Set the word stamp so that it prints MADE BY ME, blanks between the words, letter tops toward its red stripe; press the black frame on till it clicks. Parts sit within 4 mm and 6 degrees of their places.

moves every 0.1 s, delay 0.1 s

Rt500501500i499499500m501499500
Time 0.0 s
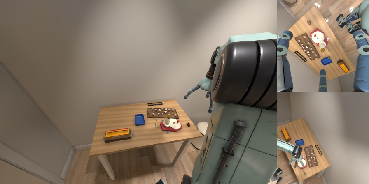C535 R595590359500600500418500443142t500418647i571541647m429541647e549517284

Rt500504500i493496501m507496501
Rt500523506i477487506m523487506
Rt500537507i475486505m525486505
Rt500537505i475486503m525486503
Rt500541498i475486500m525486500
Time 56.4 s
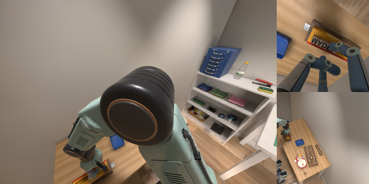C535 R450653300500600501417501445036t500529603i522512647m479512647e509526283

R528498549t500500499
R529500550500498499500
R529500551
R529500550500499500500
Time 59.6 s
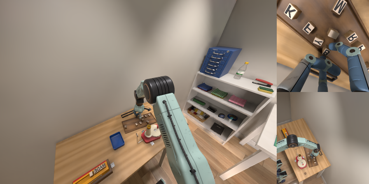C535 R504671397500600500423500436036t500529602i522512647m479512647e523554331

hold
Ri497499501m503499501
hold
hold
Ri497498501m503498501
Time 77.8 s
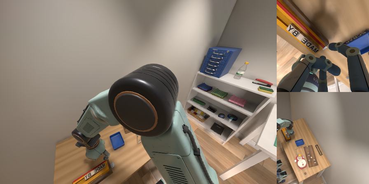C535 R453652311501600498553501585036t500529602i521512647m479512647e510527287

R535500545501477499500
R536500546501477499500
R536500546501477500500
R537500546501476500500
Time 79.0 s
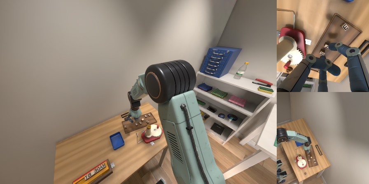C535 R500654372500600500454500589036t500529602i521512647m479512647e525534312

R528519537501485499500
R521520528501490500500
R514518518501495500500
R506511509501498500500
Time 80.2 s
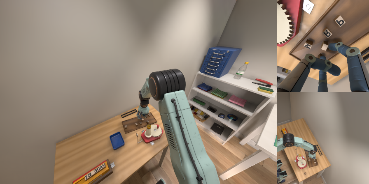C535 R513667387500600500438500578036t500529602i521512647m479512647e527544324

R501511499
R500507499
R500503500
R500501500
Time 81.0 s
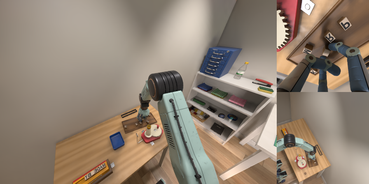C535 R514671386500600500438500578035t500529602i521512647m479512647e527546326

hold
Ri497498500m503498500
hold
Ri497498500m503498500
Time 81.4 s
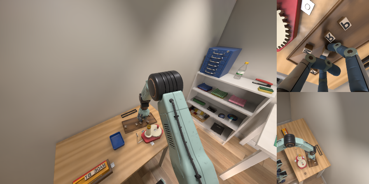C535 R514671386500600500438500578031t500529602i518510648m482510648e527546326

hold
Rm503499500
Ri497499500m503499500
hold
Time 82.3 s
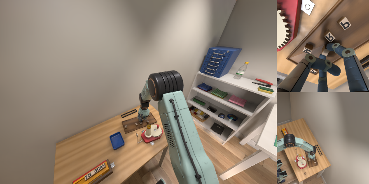C535 R514669386500600500438500578028t500529602i517509649m484509649e527545325

R492469490500497499500
R484464480500494500500
R475467468500490500500
R467474459500485500500
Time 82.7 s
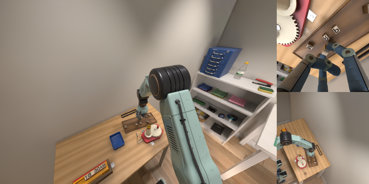C535 R507655378500600501431500572029t500529602i517509649m484509649e526535314

R464483455499482500500
R462489453499480500500
R462495454499479500500
R462498453499478500500
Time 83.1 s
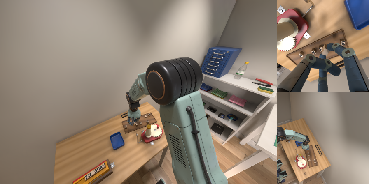C535 R491649358501600501413500549028t500529602i517509649m484509649e523528301

R462500452499479500500
R462501453499479500500
R461501452499478500500
R462500454499479501500
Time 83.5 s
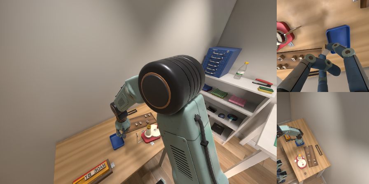C535 R474649336501600501402501518029t500529602i517509649m484509649e519525292

R462500454499479501500
R462501454499479500500
R461501452499479500500
R461501453499479501500
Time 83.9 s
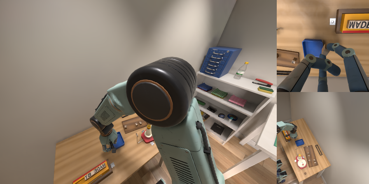C535 R458650315501600501401501486028t500529602i517509649m484509649e513525286

R461500453499479501500
R461500453499480500500
R462502455499483500500
R466503460499487500500
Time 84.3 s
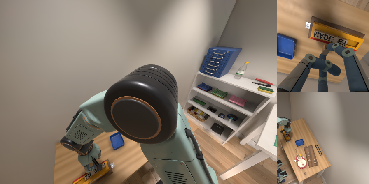C535 R441650294501600501409501458028t500529602i517509649m484509649e504528281

R474506469499492501500
R483509480499496501500
R491507490
hold
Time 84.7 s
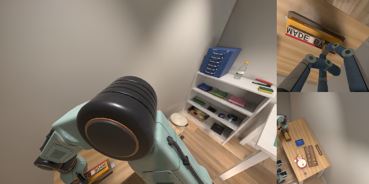C535 R433653284501600501413501450029t500529602i517509649m484509649e498531278

hold
hold
R500504501
R500508501500499500500
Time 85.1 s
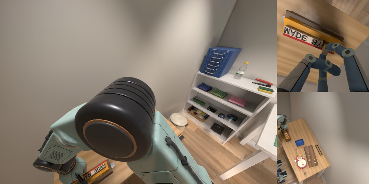C535 R433653284500600500413500450028t500529602i517509649m484509649e497531278

R501510501
R501510500500499501500
R500510500
R501508501
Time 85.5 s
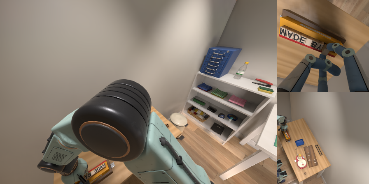C535 R433658284500600500414500449029t500529602i517509649m484509649e495533278

R501506501
R501505501
hold
hold
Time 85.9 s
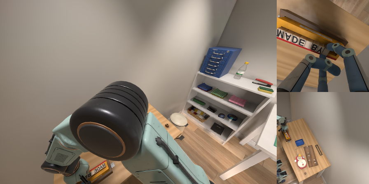C535 R434660285500600500414500449028t500529602i517509649m484509649e494534279

hold
Ri503502500m497502500
hold
hold
Rm497502500
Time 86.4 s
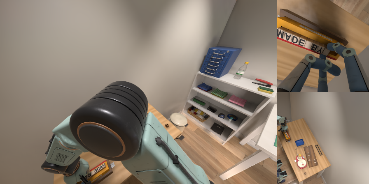C535 R434660285499600500414500449032t500529602i519510649m482510649e494534279

Ri502501499
Ri502502499m497502499
hold
Rm497502499
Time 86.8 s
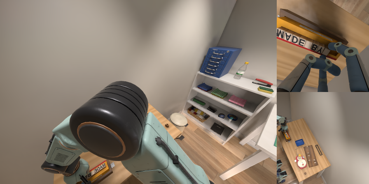C535 R434660285499600500414500449036t500529602i521512648m479512649e494534279

Ri500501499m498501499
Ri500500499m499501499
Rm501500499
Ri500500499
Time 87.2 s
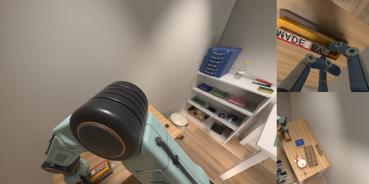C535 R434660285499600500414500449037t500529602i522513647m478513647e494534279

R501498501
R502489503
R504481508500503500500
R512482522500510500500
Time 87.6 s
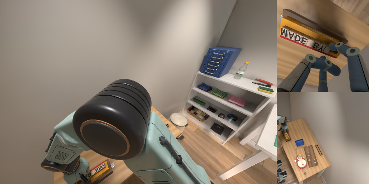C535 R434655287499600500413500451037t500529602i521512647m478513647e497531279

R520488538500518500500
R527494547500527499500
R532498549500535499500
R535499547501540500500
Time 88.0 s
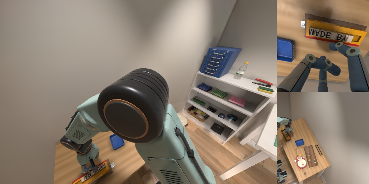C535 R445652305500600500401500487037t500529602i521512647m478513647e505528285

R539500546501543500500
R540500544501543499500
R540500543500543499500
R540500544500543500500
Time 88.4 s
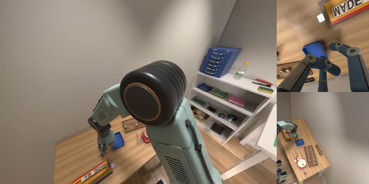C535 R462652326500600500414500551037t500529602i521512647m478513647e513527291

R540500543501543500500
R540500543501543499500
R541500543501543499500
R540500543501543499500
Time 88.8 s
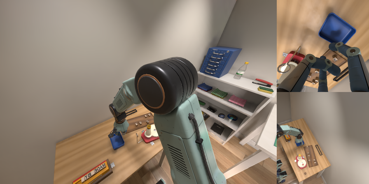C535 R480652345500600500462500593037t500529602i521512647m478513647e519527297

R540500544501543500500
R541501543500543500500
R541502541500542499500
R543506539501542499500
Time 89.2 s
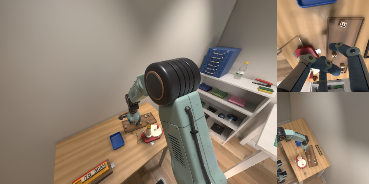C535 R498652364500600499527501596037t500529602i521513647m478513647e524530306

R545510536501540499500
R544515531501535500500
R540518526501527500500
R531519520501517499500
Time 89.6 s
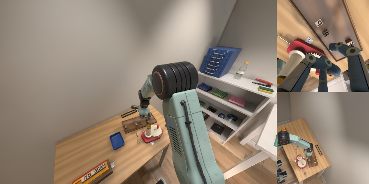C535 R517658378499600499572501569037t500529602i521513647m478513647e530536316

R519518514501509499500
R508512507501504499500
hold
R500500500500500500500
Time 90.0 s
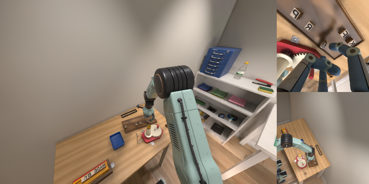C535 R522664382500600500578500563037t500529602i521513647m478513647e531539320

hold
hold
R497505497500499500500
R496511495500498500500
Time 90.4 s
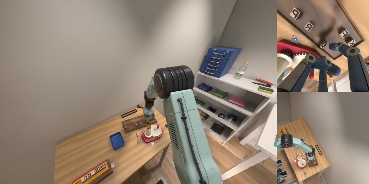C535 R522664382500600500578500563037t500529602i521513647m478513647e531539321

R497514497500498500500
R498514499500498500500
R499511499
R499507500
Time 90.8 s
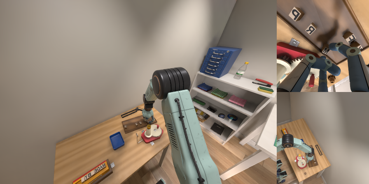C535 R521670381500600500576500565037t500529602i521513647m478513647e530542323

R500504500
hold
hold
hold
Ri497498501m503498501
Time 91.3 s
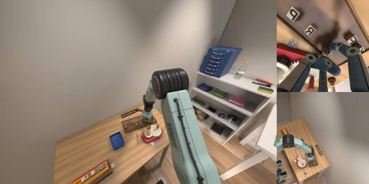C535 R521671381500600500576500565037t500529602i521513647m478513647e530543324

hold
hold
Ri497498501m503498501
Rm503498500
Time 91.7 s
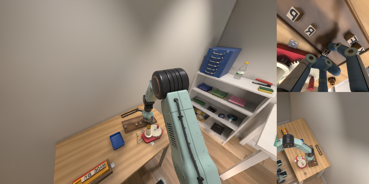C535 R521671381500600500576500565032t500529602i519511648m481511648e530543324

Ri497498501m503498500
Ri496498500m504497499
Ri496498499m505497499
Ri494497498
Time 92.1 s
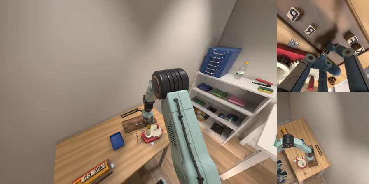C535 R521671381500600500576500565028t500529602i517509649m483508649e530543324

Ri495498498m505499499
hold
hold
R499490499i495500499
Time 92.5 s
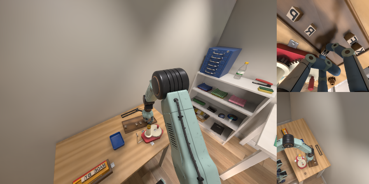C535 R521671381500600500576500565028t500529602i516508648m484508649e530543324

R497478499
R487469496
R474465492500501500500
R460468487
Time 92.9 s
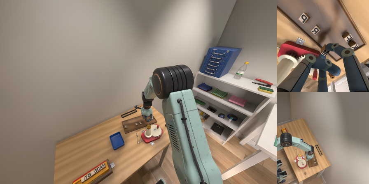C535 R515659379500600500576500565028t500529602i516508649m484508649e529536316

R451475482500501500500
R448482476
R450488469500501500500
R453494463500502500500
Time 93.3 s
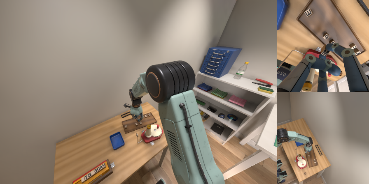C535 R493650368501600501577499564028t500529602i516508649m484508649e522532307

R455497459
R458499458499502501500
R458500458
R458501456499501501500
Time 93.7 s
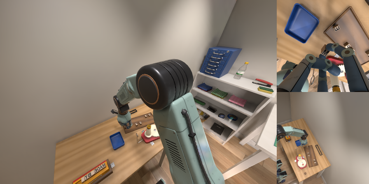C535 R474649349501600501579499561028t500529602i516508649m484508649e516529299

R458500456500502501500
R458500457
R458500457499501500500
R458501457499501500500
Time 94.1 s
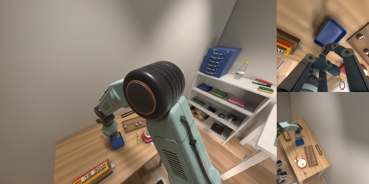C535 R456649330501600501580499560028t500529602i516508649m484508649e510529292

R458501456499502501500
R458500455
R461500455500502501500
R465500450
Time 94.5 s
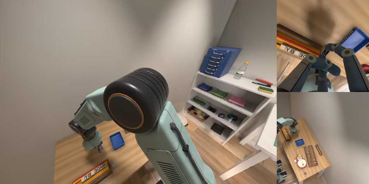C535 R438650310500600501582499558028t500529602i516508649m484508649e501531286

R472500447499501500500
R480501448499501500500
R485503450
R489507462
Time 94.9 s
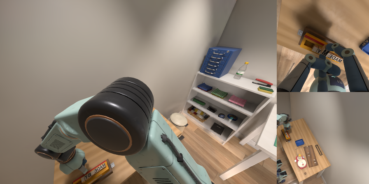C535 R428650286501600501583499556028t500529602i516508649m484508649e496532278

R491509475
R494506489
R498502497
hold
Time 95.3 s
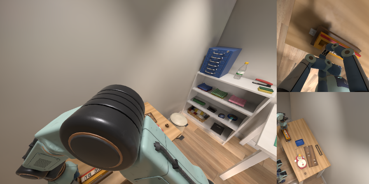C535 R426653280501600500583499556028t500529602i516508649m484508649e493534276

hold
R502504500
R503508500499499501500
R502510500499497501500
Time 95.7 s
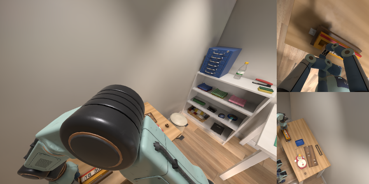C535 R426654280500600500582500557028t500529602i516508649m484508649e493534276

R501511501500497501500
R501511501
R502509501500499500500
R502507501
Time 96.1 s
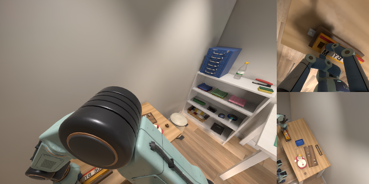C535 R427659280499600499580501560028t500529602i516508649m484508649e491535277

R502505501
hold
R501501501
hold
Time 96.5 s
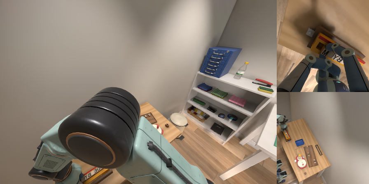C535 R428660280499600499580501560028t500529602i516508649m484508649e491536277

R500500500
hold
hold
Ri503502500m497502500
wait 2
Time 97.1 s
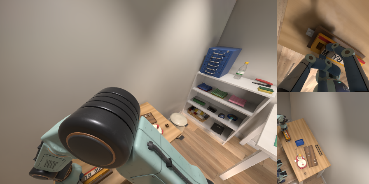C535 R428660280499600499580501560029t500529602i517509649m482509649e491536277

Ri503502500m497502500
hold
Ri502502500m498502500
Ri502502499m498502499
Ri502502499m498502499
Rm498502499
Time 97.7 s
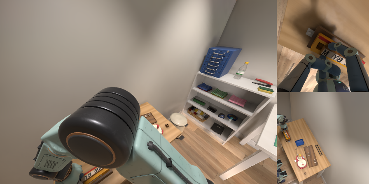C535 R428660280499600499580501560036t500529602i521512648m479512648e491536277

Ri501500499m500501499
Ri500500499
hold
R500498501
R502488503m500500499
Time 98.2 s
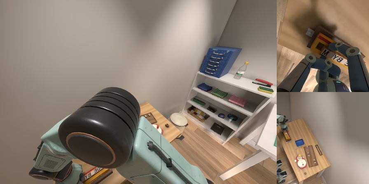C535 R428660280499600499580501560037t500529602i522513647m478513647e491536277

R505479509500501500500
R514480525500503500500
R523488541500505500500
R529494552500507500500
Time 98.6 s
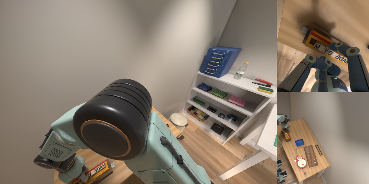C535 R433652291499600499583501556037t500529602i522513647m478513646e499531281

R530499554500509499500
R530500555500509499500
R531500556501509499500
R531500555501509499500
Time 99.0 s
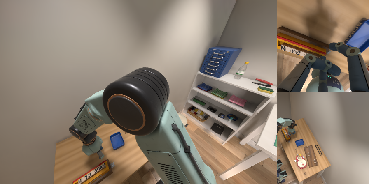C535 R446652316499600499590501544037t500529602i522513647m478513646e505530289

R530500554501510499500
R531500555501510499500
R530501555501509500500
R530505556501509500500
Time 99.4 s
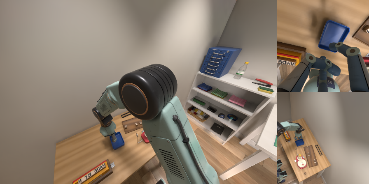C535 R459652340499600499595501531037t500529602i522513647m478513646e510531298

R530509555501510499500
R527514551501509499500
R525519546501507499500
R520521536501505500500
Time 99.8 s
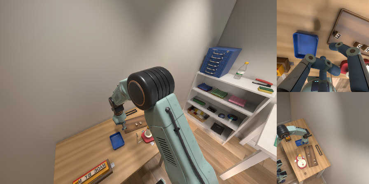C535 R472658363500600499598500518037t500529602i522513647m478513646e512538310

R512519523
R505512511
hold
hold
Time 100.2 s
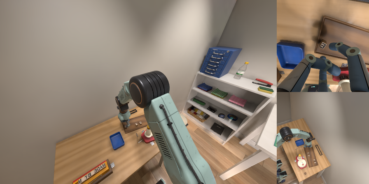C535 R475664370500600500599500516037t500529602i522513647m478513646e511542315

R500500499
hold
hold
R496506499500501499500
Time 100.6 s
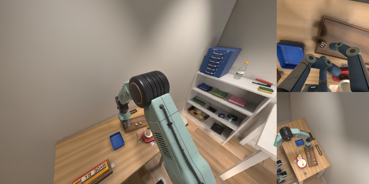C535 R475664369500600500599500516037t500529602i522513647m478513646e511542315

R493511498
R494514498499501500500
R497513499
R499511499
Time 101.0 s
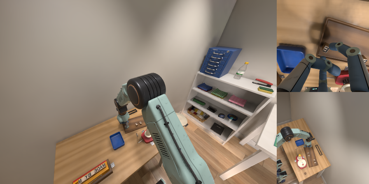C535 R473669369501600499599500515037t500529602i522513647m478513646e509546317

R500508500
hold
R500501500
hold
